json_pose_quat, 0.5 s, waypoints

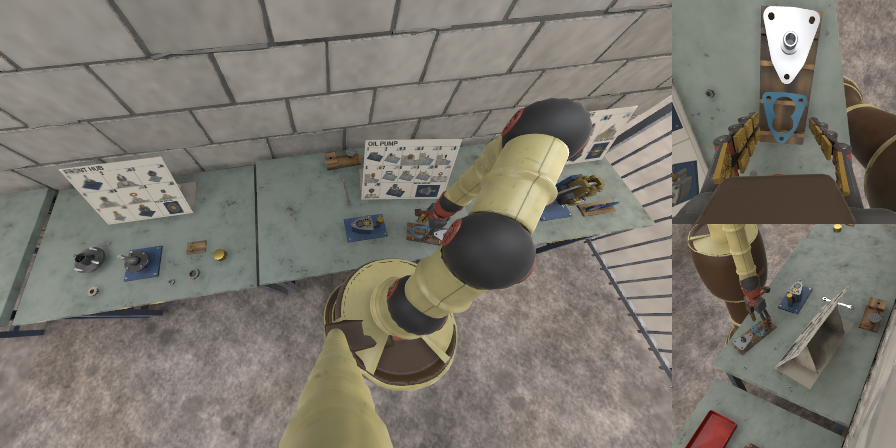R 349 -265 57, 0 0 -100, -98 18 0, 80. Base. Camera 33 180 1027, 37 -5 -93, -12 -99 0
{"arm": {"position": [0.349, -0.265, 0.057], "rotation": [0.000, -0.639, 0.769, 0.001], "gripper": 0.080}, "base": [0.000, 0.000, 0.000]}

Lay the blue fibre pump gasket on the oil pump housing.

{"arm": {"position": [0.347, -0.267, 0.031], "rotation": [0.003, -0.636, 0.772, -0.001]}}
